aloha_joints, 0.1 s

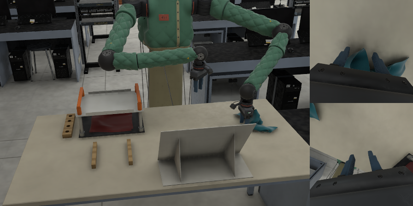R joints 68 21 -83 110 70 -95 41, 632 92 211, 0 0 -100, 71 -70 0, 38. L joints 71 52 -101 95 75 -65 -42, 751 339 23, 0 0 -100, -100 0 0, 64. Torso joints 830. Base. Camera 2353 -319 1029, -88 8 -46, 11 99 -2
[1.243, 0.904, -1.767, 1.658, 1.302, -1.143, -0.740, 0.59, 1.194, 0.374, -1.454, 1.914, 1.225, -1.661, 0.714, 0.35, 0.830, 0.000, 0.000, 0.000]

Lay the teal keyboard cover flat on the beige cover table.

[1.233, 0.900, -1.768, 1.649, 1.295, -1.134, -0.741, 0.59, 1.194, 0.374, -1.454, 1.914, 1.225, -1.661, 0.714, 0.35, 0.830, 0.000, 0.000, 0.000]
